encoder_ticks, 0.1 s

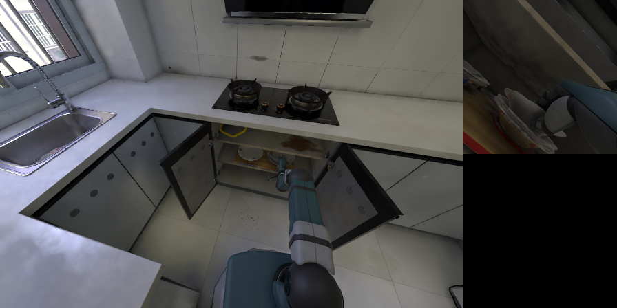R joints 9 91 66 -69 0, 803 -104 426, 81 -13 -57, 56 -9 82, 3, tips 13 37 123, 23 55 124, 5 55 122. Torso joints 319. Base. Head 6 46. Camera 21 181 1272, 69 7 -72, 10 -100 0
2152,3080,2794,1266,2045,3,13,37,123,23,55,124,5,55,122,319,0,0,2048,2112,2570

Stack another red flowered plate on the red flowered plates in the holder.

2152,3059,2839,1249,2050,7,14,36,123,23,58,124,5,59,122,319,0,0,2048,2111,2570
